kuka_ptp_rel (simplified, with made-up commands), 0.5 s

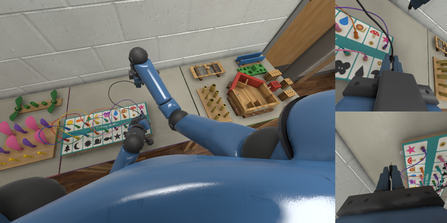R joints -27 36 91 5 -112 -60, 587 57 197, 19 18 -96, -98 4 -19, 11. L joints -40 -23 138 -25 -70 54, 402 66 139, 77 -12 -63, 11 -94 32, 11. Torso joints 603. Base. Camera 92 -12 769, 45 -9 -89, -20 -98 0

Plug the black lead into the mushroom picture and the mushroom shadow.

R: PTP_REL {A1 -3.62, A2 -13.51, A3 11.56, A4 15.03, A5 7.09, A6 13.85}
R: GRIP(0.0)
L: PTP_REL {A1 -9.22, A2 -1.24, A3 -9.10, A4 -19.01, A5 3.46, A6 4.66}
L: GRIP(0.0)
